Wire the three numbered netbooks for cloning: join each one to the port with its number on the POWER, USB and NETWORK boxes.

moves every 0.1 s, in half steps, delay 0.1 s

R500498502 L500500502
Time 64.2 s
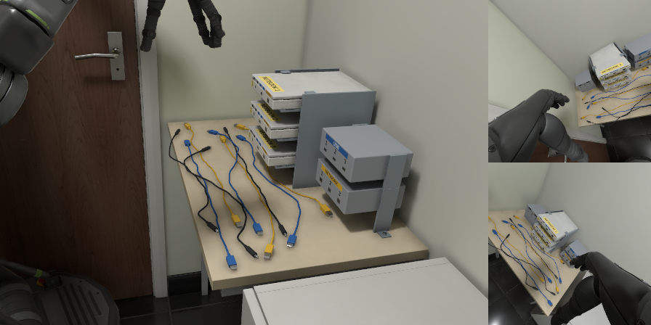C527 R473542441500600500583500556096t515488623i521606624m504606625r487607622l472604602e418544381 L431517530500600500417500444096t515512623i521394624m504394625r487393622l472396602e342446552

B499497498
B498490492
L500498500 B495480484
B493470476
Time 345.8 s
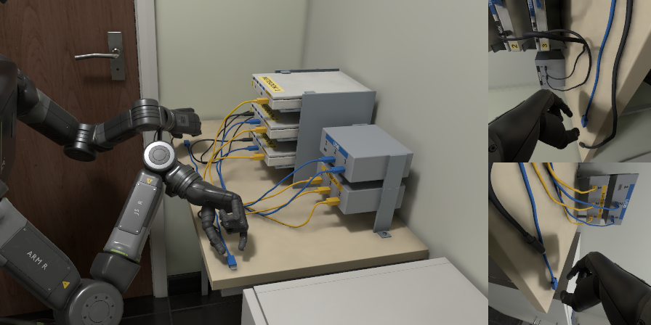C527 R499635423527561426596492528013t515527624i515567626m506543574r490540566l479539560e438647391 L462635554488561578403508479013t515473624i515433626m506456574r490460566l479461560e385641547

hold
R498504499 L498502499
R500510500 L500510500
R501520498 L500520500
R501526498 L502526501
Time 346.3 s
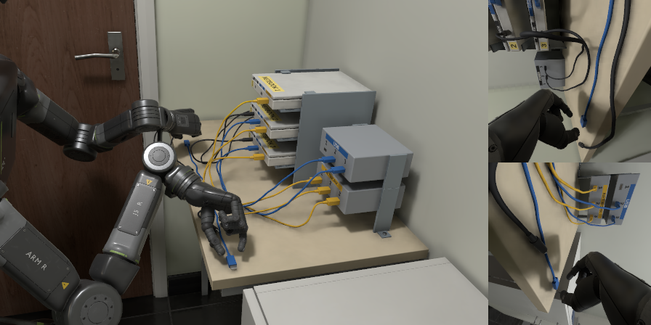C527 R499636423527561426596492528013t515527624i515567626m506543574r490540566l479539560e437648391 L462636554488561578403508478013t515473624i515433626m506456574r490460566l479461560e384642547

R499528497 L500528500
R499526497 L500524500
R499516497 L498516499
R498510499t502499500 L498512499t502501500
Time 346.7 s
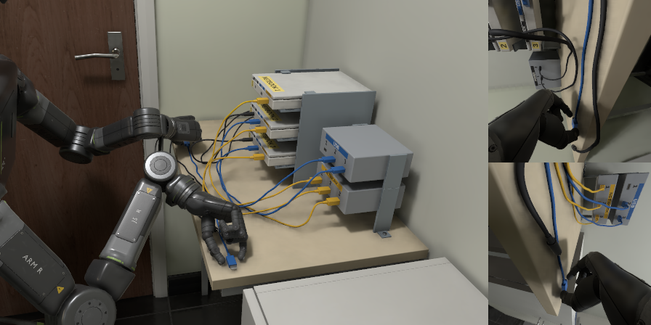C527 R499641423527561426596492528012t512528624i515567626m506543574r490540566l479539560e434649389 L462641554488561578403509479013t513472624i515433626m506456574r490460566l479461560e382643546

Rt505499501
Rt506498501 Lt505502501
Rt505504501i501493500 Lt505497501i501507500
hold
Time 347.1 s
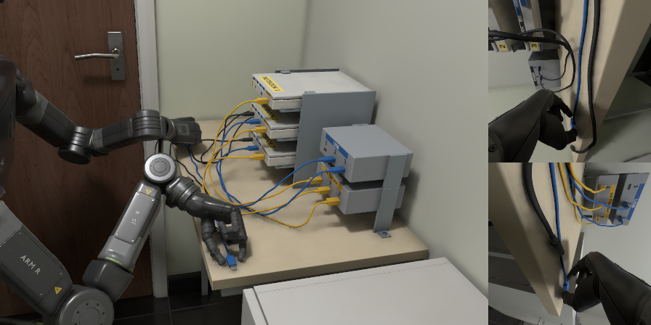C527 R499642423527561426596492528012t511528624i515567626m506543574r490540566l479539560e434649390 L462642554488561578403509479012t511472624i515433626m506456574r490460566l479461560e382643546

Rt504505500i501492499 Lt504496500i501508499
Rt504507500i501490499 Lt504494500i501510499
Rt504507500i501490499 Lt504494500i501510499
R499508497t504506500 Lt504494500
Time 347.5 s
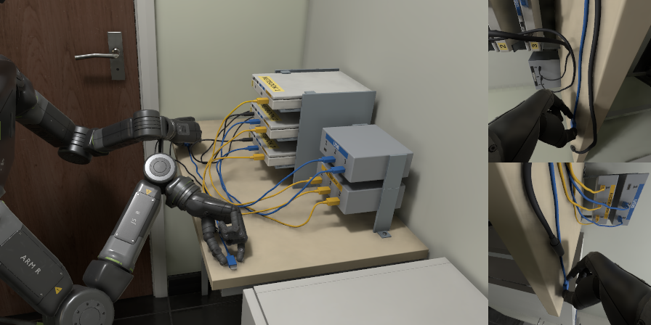C527 R499642423528561426596491528005t511533625i515563627m506543574r490540566l479539560e434649390 L462641554489561578403509479006t511468624i515437627m506456574r490460566l479461560e382643546

Rt504507500i502488499 Lt504494500i502512498
Rt504504499i502490498 Lt504497500
Rt504508498i502487496m500500498r500500498l500501498 Lt504494499i502512497l500500499
Rt504509497i502485495m500500497r500500497l501500497 Lt504491497i502515495m500500497r500500497l500500497
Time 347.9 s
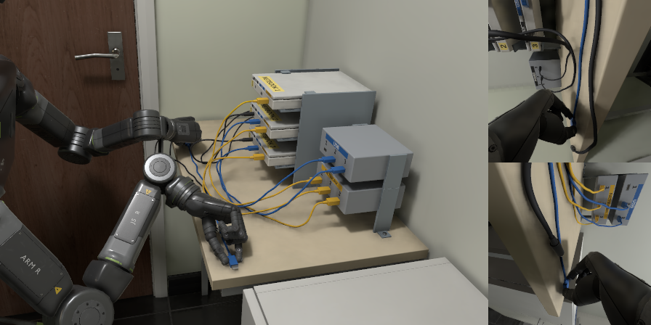C527 R499641423528561426595491528003t512534625i515562627m506543574r490540566l479539559e434649389 L462641554489561578403509479004t511466625i515439627m506456574r490460566l479461559e382643546

R499506497m500500497 L497506501
R497500497t504510497i503484495m500500497r500500497l501500497 L497500501t504489497i503516495m500500497
R497492497m500500497r500500497 L496492498m500500497r500500497l501499498
R497484497 L496484498
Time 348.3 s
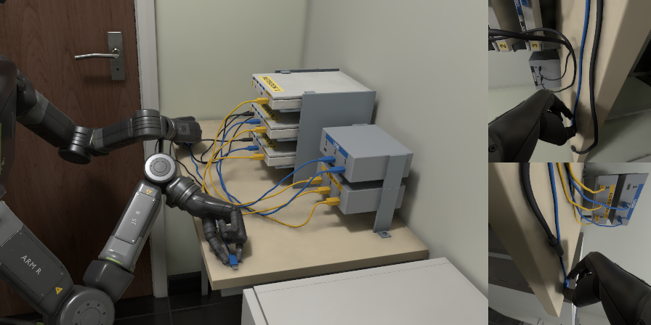C527 R499641423527561426596492528002t513535625i516560627m506544570r491540562l479539556e435649389 L462641554488561578403509479003t513466625i516441627m506456570r491460562l479460556e382643546

R498478499t502510497i502485496m500500497r500500497l500500498 L496478498i502514496m500500497r500500497l501499498
R498478499t501508498i501489497m500500497l500500498 L498478499t502491498i501511497m500500497r500500497l500500498
R498486499t501507498i501491497r499501498l500501499 L498484499t502492498i501509497m500500497r499499498
R499492497r499502500l500501500 L498490499500498500500m500500499
